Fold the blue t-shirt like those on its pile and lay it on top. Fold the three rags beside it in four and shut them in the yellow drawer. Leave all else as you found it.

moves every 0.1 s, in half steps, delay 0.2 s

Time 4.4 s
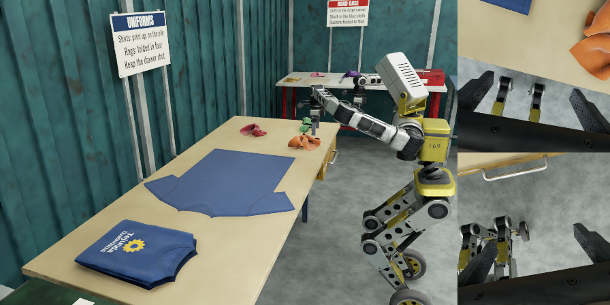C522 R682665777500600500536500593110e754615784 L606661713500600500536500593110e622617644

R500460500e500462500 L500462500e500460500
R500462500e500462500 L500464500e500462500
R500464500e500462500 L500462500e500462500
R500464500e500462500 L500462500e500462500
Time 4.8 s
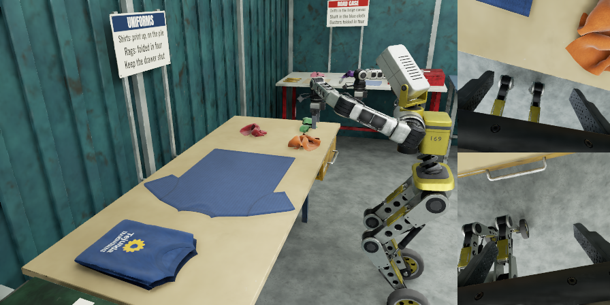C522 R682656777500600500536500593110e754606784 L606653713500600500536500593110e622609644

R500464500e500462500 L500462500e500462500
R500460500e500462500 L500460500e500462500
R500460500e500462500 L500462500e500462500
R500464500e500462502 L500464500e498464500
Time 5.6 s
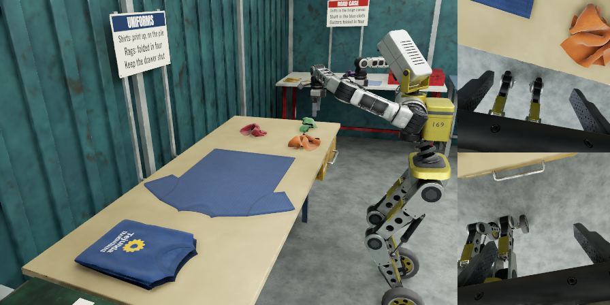C522 R682639777500600500536500593110e754589784 L606636713500600500536500593110e622592644

R500460500e500460500 L500460500e500460500
R500460500e500460500 L500462500e500460500
R500464500e500462502 L500464500e500460500
R500470500e500464502 L500468500e498464498
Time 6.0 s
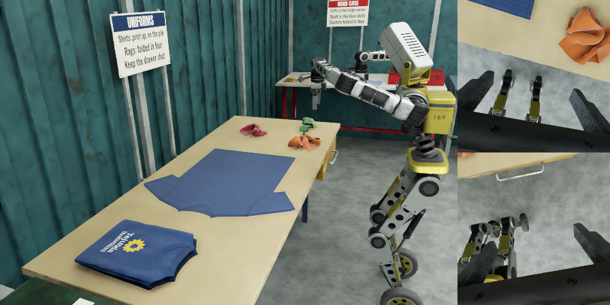C522 R682631777500600500536500593110e754581784 L606627713500600500536500593110e622583644

R500478500e500472502 L500478500e498472498
R500488500e500484502 L500488500e498484500
L500496500
hold
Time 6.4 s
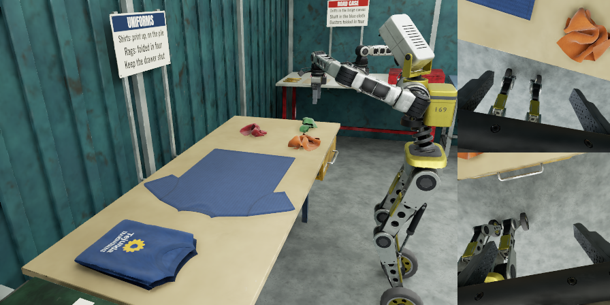C522 R682625777500600500536500593110e754575785 L606621713500600500536500593110e621577643

hold
hold
R484488500500500502500 L487486469500498502500
R468480497502500504500 L472474437500496504500
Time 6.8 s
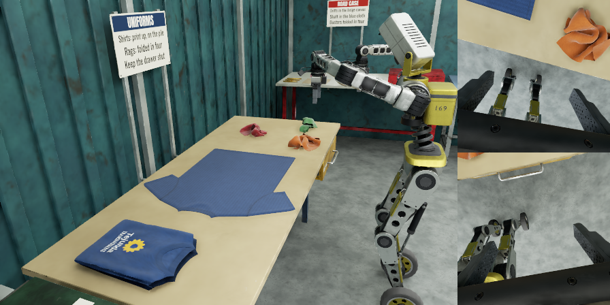C522 R682625777500600500536500593110e754575785 L606621713500600500536500593110e621577643

R461476494503500506500 L464468421503494506500
R461478496503500506500 L466468423503494506500
R462478500503500506500 L469468427500494504500
R462478498501500506500 L466470425500496504500
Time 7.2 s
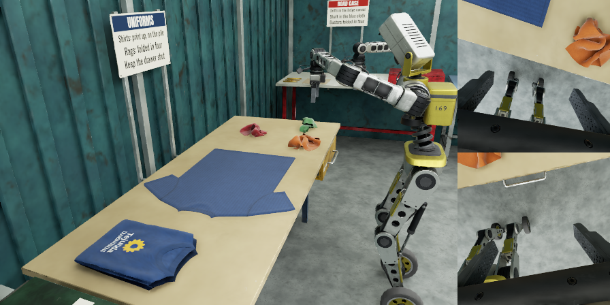C522 R675620776497600502536500593110e749568783 L599615698496600502533500595110e619575629

R461476496501500506500 L466470423500496504500
R462476498503500506500 L466470423501494506500
R464478498502500504500 L466468425501494506500e510488443
R464478498503500506500 L466470425500494504500
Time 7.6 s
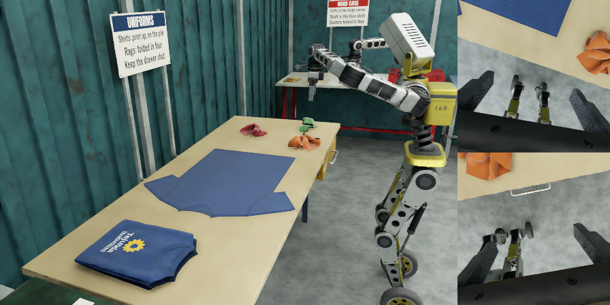C522 R667615776493600503536500593110e742562781 L592608682492600502529500596110e619573615

R462478498503500506500 L468470425500496504500
R462478498501500506500 L468470425501496506500
R461478496501500506500 L466468425501494506500
R464478498503500506500 L466470425501494506500
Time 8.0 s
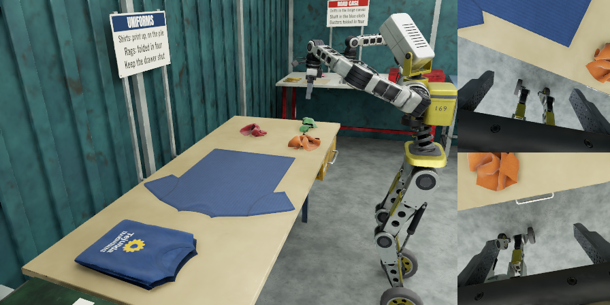C522 R658611775489599504536500593110e736558779 L585602666489599503526500597110e621572603

R464478498502500504500 L466470425501494506500
R462476498503500506500 L466470425500494504500e521486464
R462478498503500506500e472492497 L466470425500494504500e523480468
R462478498503500506500e470502503 L466468425501494506500e519488470
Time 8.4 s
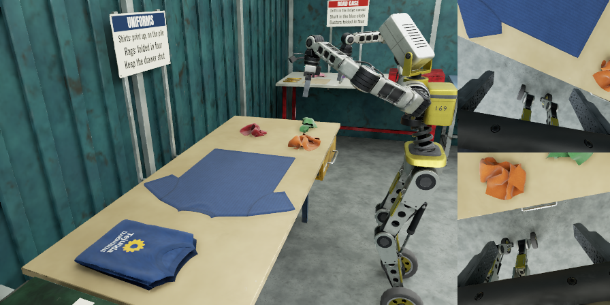C522 R650606775486599506536500593110e730554776 L577595649485599503521500598110e624571595

R462478498501500506500e470506505 L466470425501496506500e514496477
R462478498501500506500e470506505 L466470425501496506500
R464478498503500506500e470500499 L466468425501494506500
R463478496e470500497 L466470425501494506500
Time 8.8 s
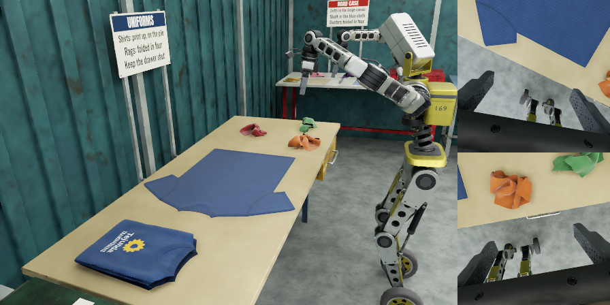C522 R642601774482598507536500593110e724554777 L570589633481598503518500598110e628570589

R461478496503500506500e468504499 L466470425501494506500
R462478498503500506500e468508501 L466470425500494504500
R464478498503500506500e468508499 L468470425500494504500
R466480499e468508499 L469472431499496506500
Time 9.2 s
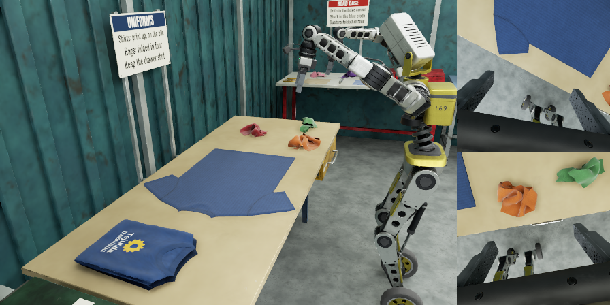C522 R634596774478597509536500593110e716555777 L563582617477597504513500599110e629568588

R478486498500500504500 L482482456498498504500
hold
hold
hold
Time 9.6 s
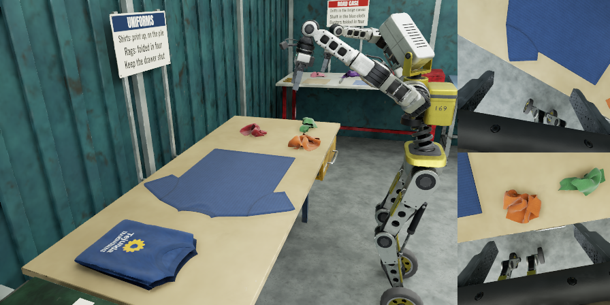C522 R629593773476597509537500593110e712556777 L559578607475597503512500599110e629567589

L498500500
B500500504
B500500511
B500500520
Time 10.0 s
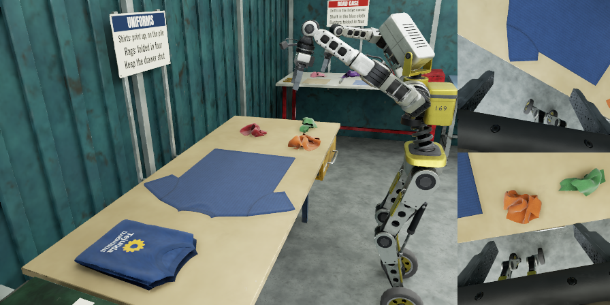C522 R629593773475596509536500593110e712556777 L559578606475597503511500599110e630567589

B500500528
R498500498 L500500498 B500500535
L502500498 B500500542
L502500498500498500500 B500500549
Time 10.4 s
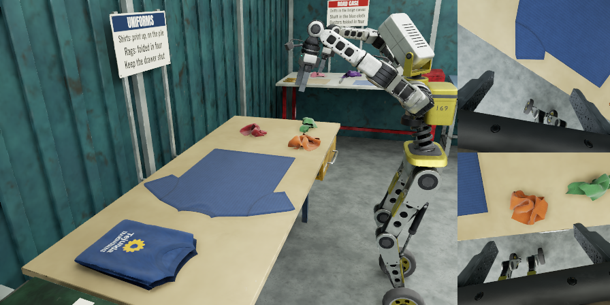C522 R620593766475596507529500596110e703556776 L564578594474597501503500600110e636567583

R500500498 B500500556
B500500562
L500500498 B500500567
B500500571
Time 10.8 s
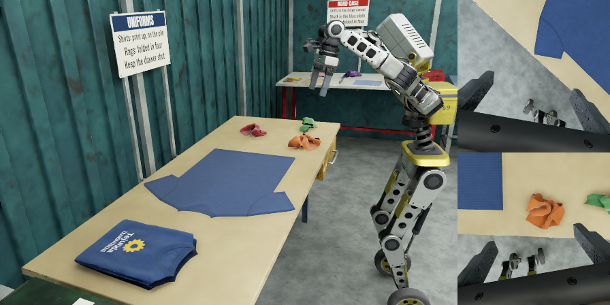C522 R605593748474597503513500599110e685556772 L578578570475597496486500599110e651567570

B500500575
R500500498 L502500500 B500500579
B500500581
B500500582
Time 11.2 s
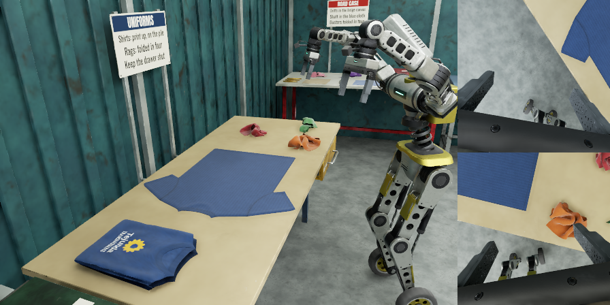C522 R590593721474597497490500600110e662556762 L603578541476597491464500593110e674567557

B500500583
L500500500 B500500583
B500500583
B500500581
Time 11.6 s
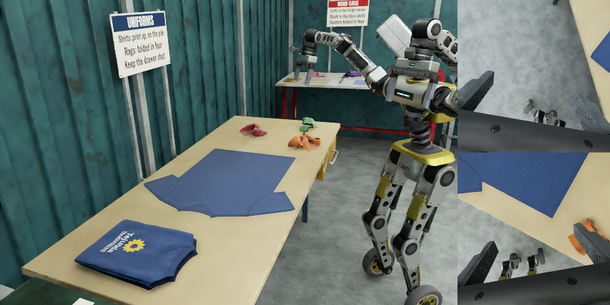C522 R580593687476597491466500594110e640556745 L638578516479597485442500582110e703567550

B500500579
B500500575
B500500571
B500500567
